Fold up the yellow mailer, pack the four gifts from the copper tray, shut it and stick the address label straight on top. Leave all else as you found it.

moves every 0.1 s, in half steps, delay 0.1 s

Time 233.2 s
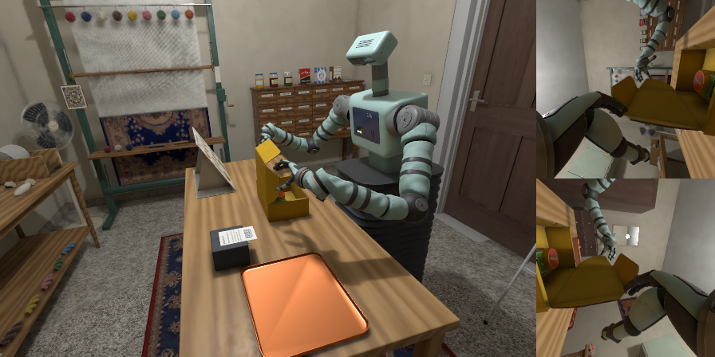C523 R487590553444550434532440427067t513499604i518579605m504579605e561613624 L505590463423550539499561420068t513501604i518421605m504420605e604606426

R495498515484526481500 L500498485522474489500
R495498509484526481500 L498500490522474489500
R494498507486528482500e517512493 L497500493522472489500
R495500504486528482500 L498500494522472489500
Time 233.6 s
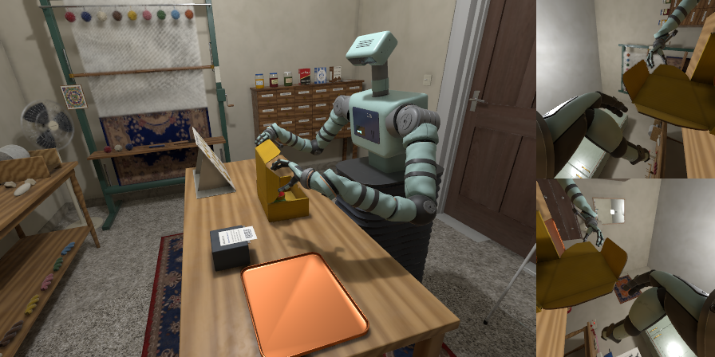C523 R485589556439552440507428431067t513499604i518579605m504579605e566616625 L505589459421552532520572433068t513501604i518421605m504420605e610608425

R496500501484526481500 L499500496521472487500
R494502502485526480500 L497500497521474487500
R494500502485528480500 L495502498522474489500
R494500500486528482500e509522458 L494502496522474489500
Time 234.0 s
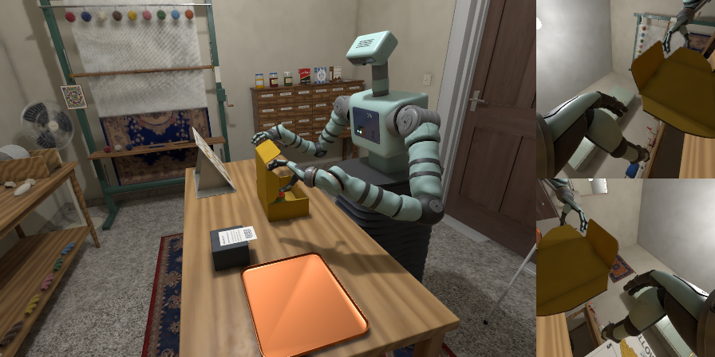C523 R483588557436555447482422441067t513499604i518579605m504579605e571619623 L504588458420555524540578452068t513501604i518421605m504420605e614608423

R494502500486526482500 L495500498522474489500
R492502501485526480500 L492500497522472489500
R492502501485528480500 L492500497521472487500
R491500499485528480500 L492502497521472487500
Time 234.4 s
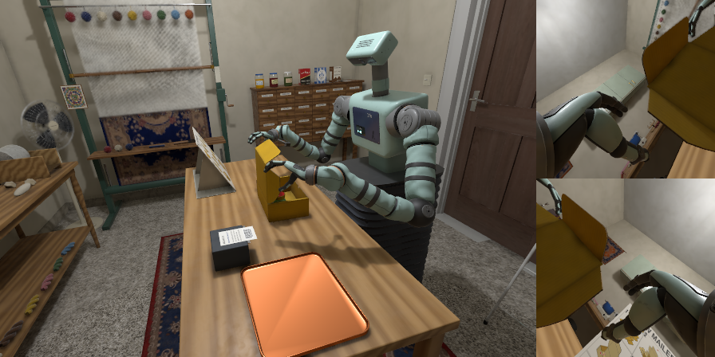C523 R481588557434559453460420456067t513499604i518579605m504579605e574624612 L502588457421559518554580475068t513501604i518421605m504420605e613614431

R490500497485528480500e494508442 L492500497522472489500
R492502497485528480500e489502461 L490500497522472489500
R491500499486526482500e484498466 L488500498521472487500
R489500500486526482500e482496460 L489502500521472487500e457508565
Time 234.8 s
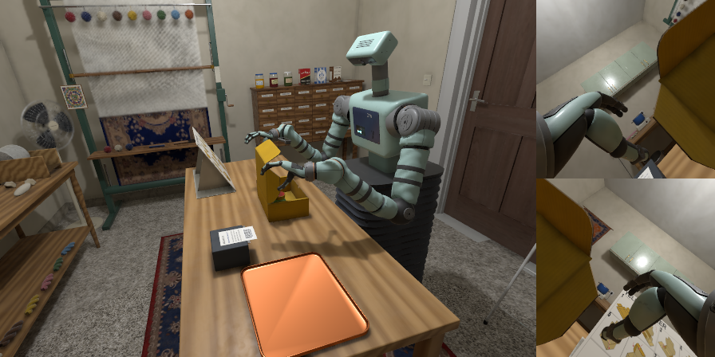C523 R479588557434564460440424475067t513499604i518579605m504579605e574627600 L500588456424564512564577501068t513501604i518421605m504420605e608623448

R490502497488526481500e481494458 L491502499519474488500e464500545
R497502497493516488500 L496500500512484493500e474496521
hold
R502500499
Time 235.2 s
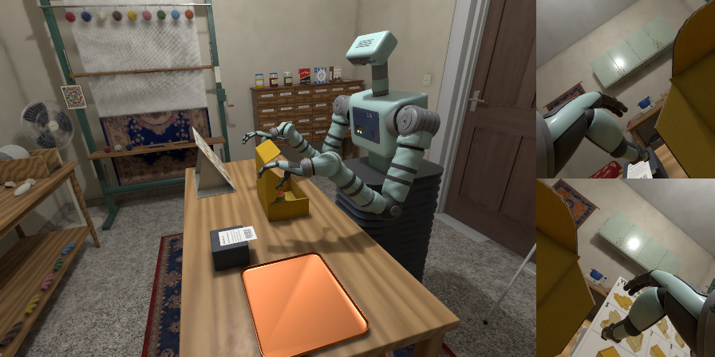C523 R477588557436568465430429490067t513499604i518579605m504579605e572626593 L498588456427568508568570519068t513501604i518421605m504420605e602624459

hold
hold
hold
L501502502
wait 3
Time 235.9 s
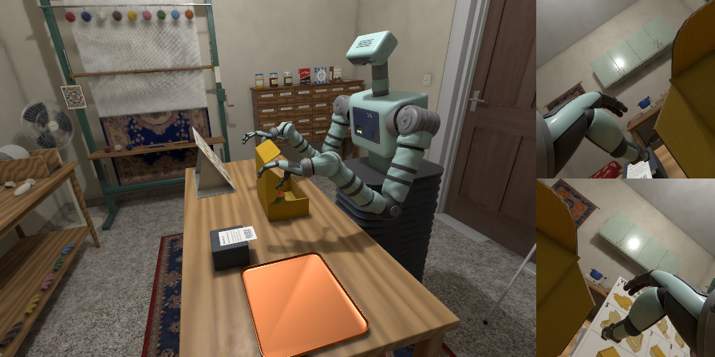C523 R477588557436568465430429490067t513499604i518579605m504579605e572626593 L498588456427568508568571519068t513501604i518421605m504420605e602624459

R493502488500498500500e480494508 L493502514498498501500e487496499
R488502475500496500500e468488517 L487502527498496501500e480494499
R492502471e470488516 L490500528e483494500
R500502472e477490513 L497500525e488494498
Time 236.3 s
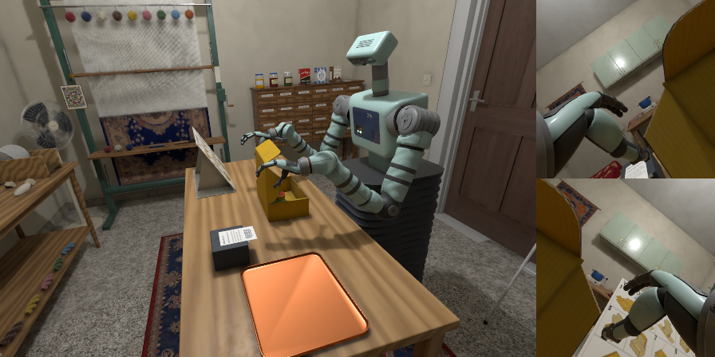C523 R475588553437568464430429489067t513499604i518579605m504579605e570625595 L496588460427568506568571520068t513501604i518421605m504420605e601624459

R510500477e486494508 L508502525e496496491
R520500481e494498502 L519502525e503498486
R528500484e499500507 L522502528e505498485
R534500484e502500514 L522500532e503498486
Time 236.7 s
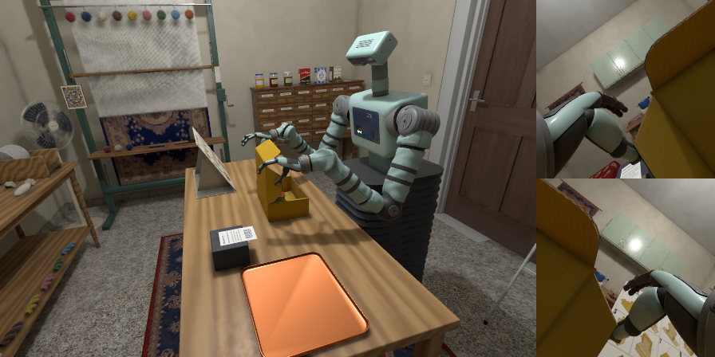C523 R478588548437568464430429489067t512499604i518579605m504579605e568625597 L498588465427568506568571520068t512501604i518421605m504420605e601624458

R536502481m500500501e500500511 L518502534e499498492
R533502476e503502497 L515502537e495500504
R529502471e498500490 L510502535502500499500t502500501e488496503
R524502469498498501500t502500501e490496496 L502502532506502498500t502501501e484492492
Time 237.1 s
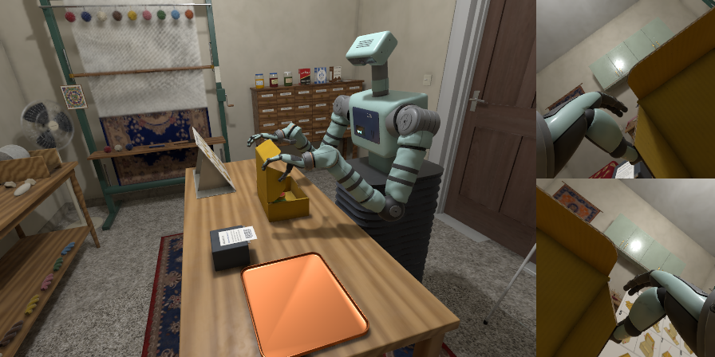C523 R485588543437568464430429489067t512499604i518579605m504580605e570625599 L501588473427568506568571520068t511501604i518421605m504420605e603624457

R512502476495492493500e477492501 L495504519512510493500e477486479
R498504486491484484500t502499501i500501500m500501500 L490506508517518489500i500499500m500499500
R491506493488480477500t503499500 L489506500522522485500t503501500
R488506496485478474500 L490506497524522484500t504501500
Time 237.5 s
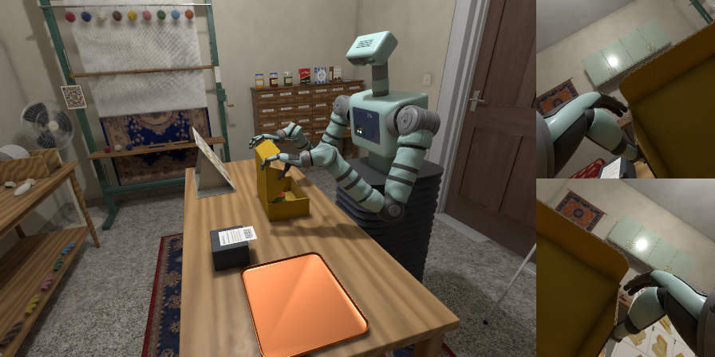C523 R486589538445571455426434486069t511498605i518580605m504580606e567624600 L500589477433571520574564520069t511501605i518420605m504420605e601622453

R490506497485476474500 L491506499524522484500
R495506498486476476500t503502500i500498500m500498500 L494508500524522484500t503499500i500503500m500503500
R499508496486478476500t502502500m500499499 L497508503524524484500t501497500
R502510495485478474500t502508501i500494501m500497500 L500508506524524484500i500505500m500505500
